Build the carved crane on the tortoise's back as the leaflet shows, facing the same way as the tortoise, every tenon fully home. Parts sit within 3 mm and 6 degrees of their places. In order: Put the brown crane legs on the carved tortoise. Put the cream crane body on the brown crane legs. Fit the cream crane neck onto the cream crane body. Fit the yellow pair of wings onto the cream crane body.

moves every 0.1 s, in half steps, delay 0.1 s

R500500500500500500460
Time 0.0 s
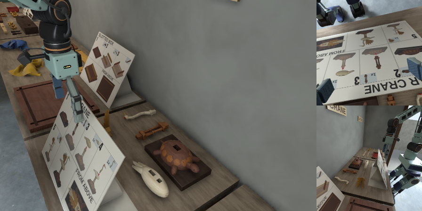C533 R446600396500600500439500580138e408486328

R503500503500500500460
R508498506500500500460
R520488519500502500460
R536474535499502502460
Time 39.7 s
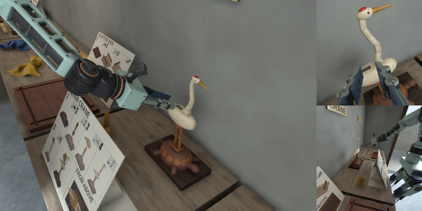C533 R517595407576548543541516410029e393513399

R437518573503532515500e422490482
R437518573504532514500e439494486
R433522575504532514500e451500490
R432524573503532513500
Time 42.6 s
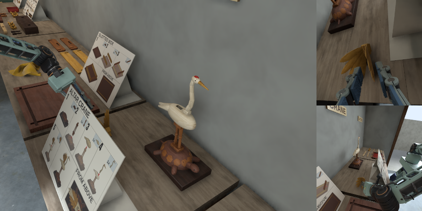C533 R437645463566566465437524427029e358556417

R539540478
R535536480500500500500e508518506
R527526486e505514504
R519518490e503510503
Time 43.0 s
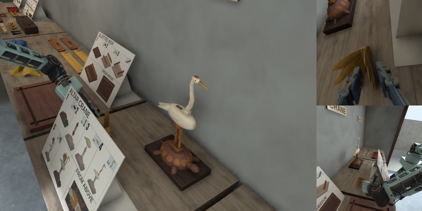C533 R444653459566566464436525427029e360560419

R511510496
hold
hold
hold
R500500500500500500471
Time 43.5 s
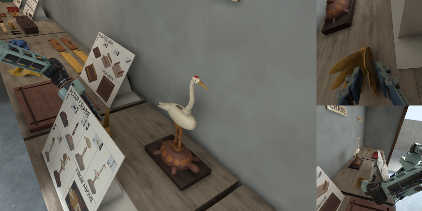C533 R447655458566566464436525427029e361561419

hold
hold
hold
hold
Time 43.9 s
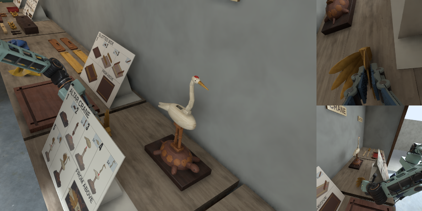C533 R447655458566566464436525427009e361561419

hold
hold
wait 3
R500490500
R502476501
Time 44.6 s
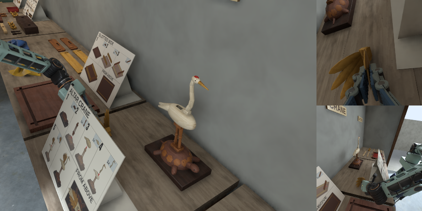C533 R447655458566566464436525427005e361561419

R515452507
R534432512502502501500
R554414513506502505500
R565404512509500508500e540432492
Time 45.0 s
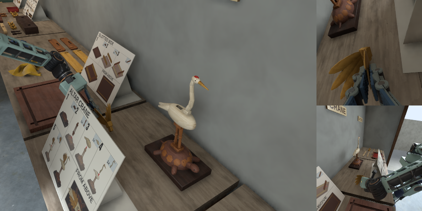C533 R450646459566566465436525427005e363555419

R567402504512498510500
R566402495512498510500
R566402487514498511500
R565404478515500513500
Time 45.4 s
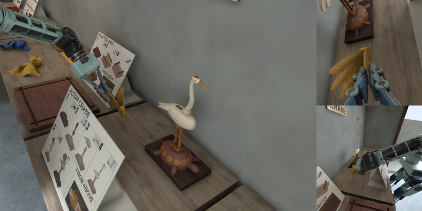C533 R464624460561574471434526429005e373538415

R564408470518500515500e549414453
R565410463518500515500e550416446
R565412453520500514500e553420440
R567416447521500515500e553426432
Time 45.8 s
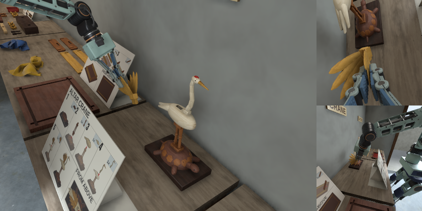C533 R478604454552583482432528432005e384519405

R567424444523500516500e556434429
R568430440521500515500e559442429
R571440436523502513500e558454433
R576446430524502515500e561464436
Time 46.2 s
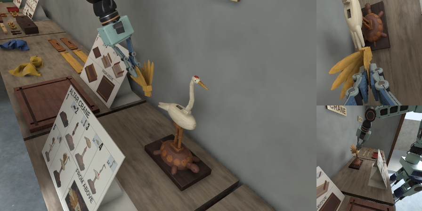C533 R493587442542591496428531437005e396504390

R579460430524502515500e562476444
R582470433521502512500e563488456
R581486440518502510500e564500470
R576500449515502507500e561510483
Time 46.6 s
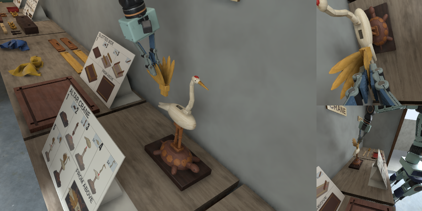C533 R510578426532594511424533444005e410499378

R552516468
R524522486503500500500
R506520499
R501514498
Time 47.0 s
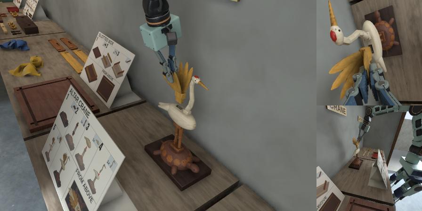C533 R522581418528594518422534447005e419501376

hold
hold
hold
hold
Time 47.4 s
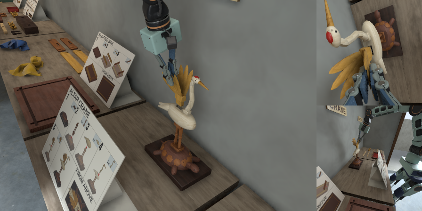C533 R522582418529594518422534447005e420501376

R500504500
R500508500
R500512500
R500514500
R500514500
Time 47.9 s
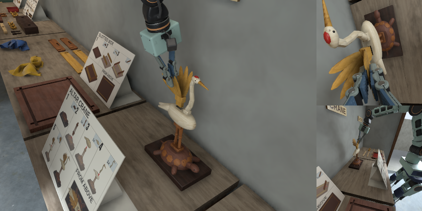C533 R522584418529594518422534447005e420501376

R500514500
R500516500
R500516497
R500516500
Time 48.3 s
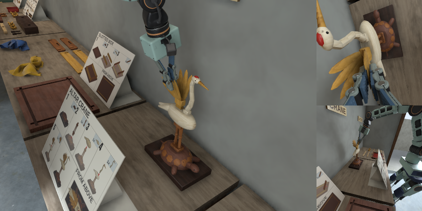C533 R522587418529594518422534447005e420502377

R500512500
R500512500
R500510500
hold
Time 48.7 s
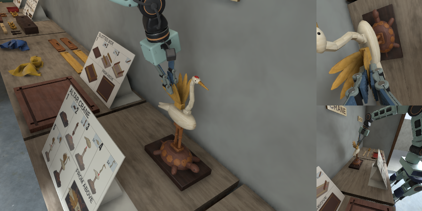C533 R522590418529594518422534447005e421502377

R500508500
hold
hold
R500508500502500501520
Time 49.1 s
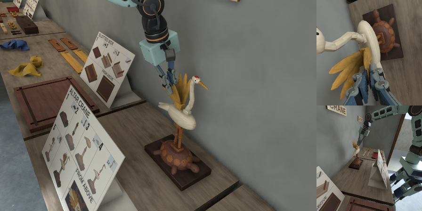C533 R522590418529594518423535447005e421502377

hold
hold
hold
hold
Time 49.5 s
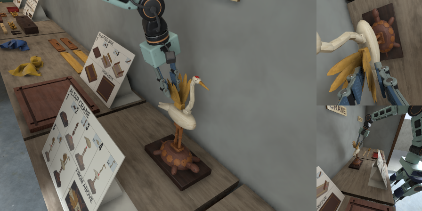C533 R522591418529594519422535447026e421502377

R501498498
R500492497
R495482496
R488462493
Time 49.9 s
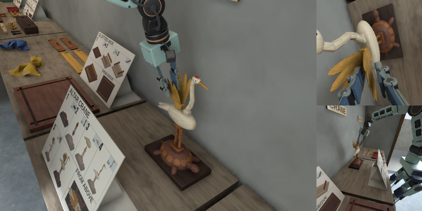C533 R522590418529594519422534447026e421502377

R479436488
R476422485e469476477
R477424487
R484442492497500500540
